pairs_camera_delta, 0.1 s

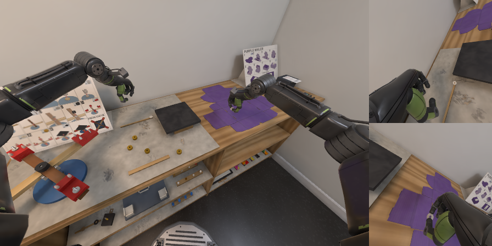R 259 -73 672, -1 72 69, -20 -68 71, 4, tips 18 32 107, 18 58 108, 7 43 69, -9 41 61, -21 40 55. L -276 -120 613, 0 72 69, -20 68 -71, 15, tips 17 -25 107, 17 -68 108, 6 -43 74, -10 -40 66, -21 -39 59. Base. Head 3 44. Camera 518, 0 -72 -69

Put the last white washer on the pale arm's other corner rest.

R: position x=+0 y=+0 z=+0 grip=-3 thumb thumb_x=+0 thumb_y=+1 thumb_z=-1 index index_x=+1 index_y=-2 index_z=-1 middle middle_x=+0 middle_y=+0 middle_z=+0 ring ring_x=+0 ring_y=+0 ring_z=+0 little little_x=+0 little_y=+0 little_z=+0 | L: position x=+27 y=-5 z=+21 rotation rx=+0.0 ry=-1.1 rz=-1.1 grip=-1 thumb thumb_x=+0 thumb_y=+0 thumb_z=+0 index index_x=+0 index_y=+0 index_z=+0 middle middle_x=+0 middle_y=+0 middle_z=+0 ring ring_x=+0 ring_y=+0 ring_z=+0 little little_x=+0 little_y=+0 little_z=+0
